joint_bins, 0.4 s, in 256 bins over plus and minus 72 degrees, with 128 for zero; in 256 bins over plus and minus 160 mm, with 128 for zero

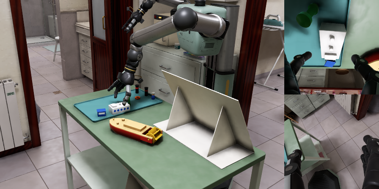R joints 84 126 -57 142 -63 11 -139, 372 -467 302, 68 4 -73, -15 -97 -20, 126, tips 0 -75 145, 23 74 147, 0 74 147, -23 74 147. L joints 109 39 -125 108 -59 -14 77, 593 239 74, 36 7 -93, -19 98 0, 85, tips 0 52 145, 23 -101 131, 0 -51 146, -23 -102 130. Torso joints 714. Base. Camera 900 1586 654, -28 -88 -37, -95 30 1

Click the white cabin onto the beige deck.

128 128 128 128 128 128 128 255 128 128 128 128 128 128 128 128 128 128 128 128 128 127 128 127 128 128 128 168 128 126 128 128 128 128 128 131 128 128 128 128 128 128 128 128
